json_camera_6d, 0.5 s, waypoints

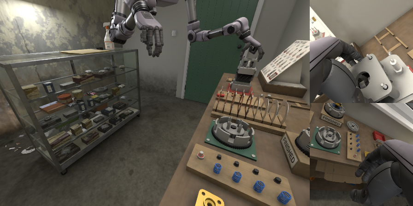R -6 -196 499, -1 89 46, 55 39 -74, 24, tips 15 27 124, 22 66 126, 5 66 125, -11 41 66, -27 38 60. L 616 -289 842, 1 89 45, -86 -23 46, 78, tips 15 -2 124, 25 -94 125, 5 -94 125, -12 -43 55, -28 -41 51. Base. Camera 1143, 1 -89 -46
{"right": {"position": [-0.006, -0.196, 0.499], "rotation": [0.833, -0.248, 0.494, 0.553, 0.385, -0.739], "gripper": 0.024, "thumb": [0.015, 0.027, 0.124], "index": [0.022, 0.066, 0.126], "middle": [0.005, 0.066, 0.125], "ring": [-0.011, 0.041, 0.066], "little": [-0.027, 0.038, 0.060]}, "left": {"position": [0.616, -0.289, 0.842], "rotation": [-0.510, 0.391, -0.766, -0.860, -0.227, 0.457], "gripper": 0.078, "thumb": [0.015, -0.002, 0.124], "index": [0.025, -0.094, 0.125], "middle": [0.005, -0.094, 0.125], "ring": [-0.012, -0.043, 0.055], "little": [-0.028, -0.041, 0.051]}, "base": [0.000, 0.000, 0.000]}

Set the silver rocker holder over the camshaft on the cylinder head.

{"right": {"position": [-0.006, -0.196, 0.498], "rotation": [0.833, -0.248, 0.494, 0.553, 0.385, -0.739], "gripper": 0.025, "thumb": [0.015, 0.027, 0.125], "index": [0.022, 0.066, 0.126], "middle": [0.005, 0.067, 0.125], "ring": [-0.012, 0.040, 0.066], "little": [-0.027, 0.038, 0.059]}, "left": {"position": [0.616, -0.287, 0.843], "rotation": [-0.516, 0.398, -0.758, -0.856, -0.234, 0.460], "gripper": 0.082, "thumb": [0.014, 0.001, 0.125], "index": [0.025, -0.097, 0.125], "middle": [0.005, -0.097, 0.126], "ring": [-0.012, -0.042, 0.056], "little": [-0.027, -0.039, 0.052]}, "base": [0.000, 0.000, 0.000]}
